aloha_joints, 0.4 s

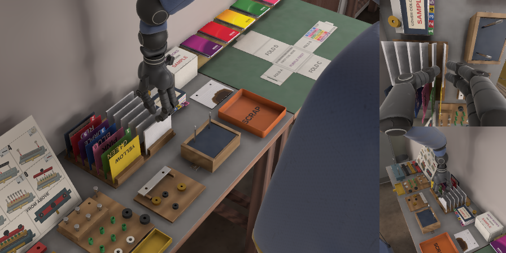R joints 101 13 -128 93 -55 9 -28, 780 -16 937, -1 0 -100, -96 -29 1, 12, tips 0 -18 177, 15 16 178, -15 17 178. Torso joints 845. Base. Camera -295 657 2028, 59 -44 -67, -59 -81 0
[1.765, 0.234, -2.226, 1.617, -0.957, 0.164, -0.490, 0.08, 0.000, -0.018, 0.177, 0.015, 0.016, 0.178, -0.015, 0.017, 0.178, 0.845, 0.000, 0.000, 0.000]

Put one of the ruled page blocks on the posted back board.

[1.710, 0.219, -2.239, 1.592, -0.935, 0.118, -0.503, 0.02, 0.000, -0.013, 0.176, 0.015, 0.011, 0.178, -0.015, 0.012, 0.178, 0.844, 0.000, 0.000, 0.000]
